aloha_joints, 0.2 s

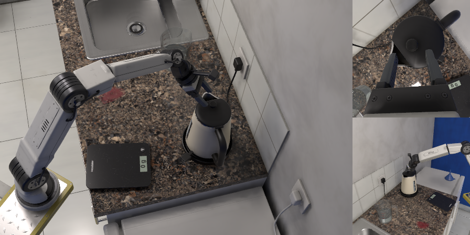R joints 24 28 84 -42 50 75, 597 -320 271, 15 -62 -77, -97 -24 0, 46. Camera -251 -624 1591, 47 22 -85, 50 -87 5
[0.415, 0.482, 1.471, -0.730, 0.870, 1.309, 0.68]

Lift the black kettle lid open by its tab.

[0.440, 0.527, 1.459, -0.745, 0.829, 1.316, 0.68]
